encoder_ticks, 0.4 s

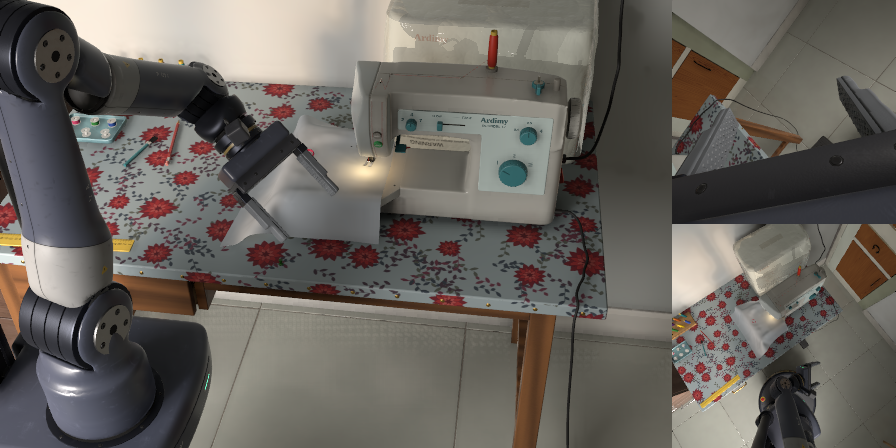R joints -72 11 111 -54 74 -43, 314 225 307, 72 -31 -63, -55 -79 -25, 91. Torso joints 482. Camera 571 -722 1077, -17 76 -63, 98 18 -5
1226,2169,3314,1436,2894,1561,91,482

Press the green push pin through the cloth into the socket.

1166,2225,3346,1404,2775,1528,33,482
